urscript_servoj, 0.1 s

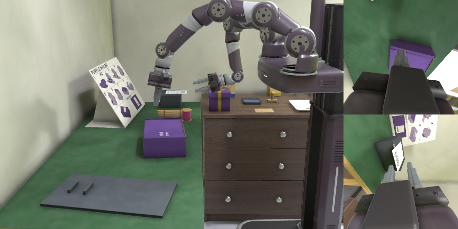R joints 62 68 22 106 -57 -86 -104, 403 -435 105, 97 -5 -23, 23 -1 97, 34. L joints -18 53 17 61 -7 38 -65, 594 25 144, 20 1 -98, -98 -2 -20, 0. Torso joints 778. Base. Camera 503 1580 561, 2 -96 -29, -100 -1 -2
servoj([1.0804, 1.1812, 0.3861, 1.8538, -0.9945, -1.4931, -1.8185]) # right
rq_move(164) # right
servoj([-0.3218, 0.9242, 0.3024, 1.0685, -0.1141, 0.6557, -1.1413]) # left
rq_move(255) # left
set_torso([0.778])
set_base([0.000, 0.000, 0.0000])

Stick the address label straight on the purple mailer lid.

servoj([1.0273, 1.3682, 0.3711, 1.6477, -0.9758, -1.6319, -1.7873]) # right
rq_move(172) # right
servoj([-0.3206, 0.9247, 0.3025, 1.0685, -0.1130, 0.6563, -1.1430]) # left
set_base([0.000, 0.000, 0.0001])
